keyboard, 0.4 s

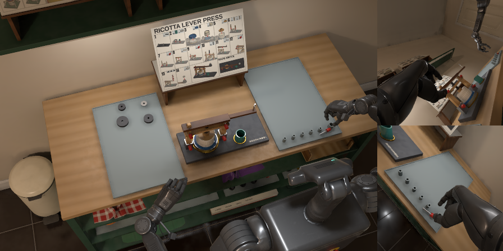R 653 1596 985, 0 99 -14, -61 11 78, 13, tips 15 27 124, 15 67 125, 6 44 74, -10 41 66, -22 39 59. L -9 1541 660, 38 36 85, -48 87 -15, 16, tips 15 -25 124, 15 -69 126, 7 -44 74, -10 -40 66, -22 -39 59. Base. Camera 1708, 1 86 51, 100 -1 0

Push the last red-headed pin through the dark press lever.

R> d17 f45 w7 i2 l1 L> x1
